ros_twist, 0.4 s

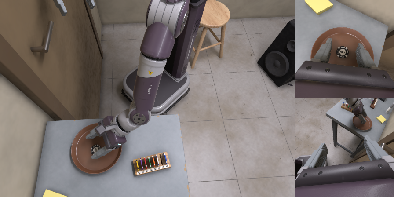R 387 -28 283, 19 79 -58, 96 -2 29, 94. L 634 297 54, 74 -28 -61, -36 -93 -1, 62. Camera 618 548 751, -31 -33 -89, -72 69 0

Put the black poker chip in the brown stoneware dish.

right_twist: {linear: {x: 0.000, y: 0.000, z: 0.000}, angular: {x: 0.00, y: 0.00, z: 0.00}}
right_gripper: {position: 0.094}
left_twist: {linear: {x: -0.067, y: 0.005, z: 0.144}, angular: {x: 0.09, y: 0.24, z: 0.00}}
left_gripper: {position: 0.062}
